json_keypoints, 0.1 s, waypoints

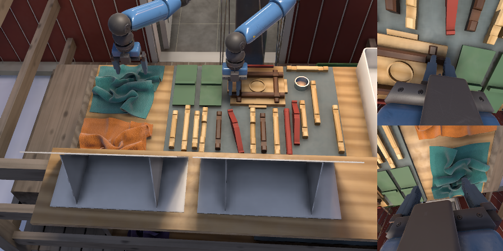R 468 -470 218, 0 0 -100, 0 -100 0, 94. L 443 -85 66, 24 0 -97, 0 -100 0, 19. Base. Camera 1501 -99 1366, -56 -10 -82, -7 99 -7
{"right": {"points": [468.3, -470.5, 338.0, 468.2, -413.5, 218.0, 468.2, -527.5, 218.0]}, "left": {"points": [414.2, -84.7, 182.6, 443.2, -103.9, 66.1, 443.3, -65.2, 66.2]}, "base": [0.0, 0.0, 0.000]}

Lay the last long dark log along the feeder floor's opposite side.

{"right": {"points": [468.2, -470.4, 338.2, 468.2, -413.4, 218.2, 468.2, -527.4, 218.2]}, "left": {"points": [414.2, -84.2, 182.6, 442.9, -108.3, 66.1, 443.2, -60.7, 66.0]}, "base": [-0.2, 0.0, 0.000]}
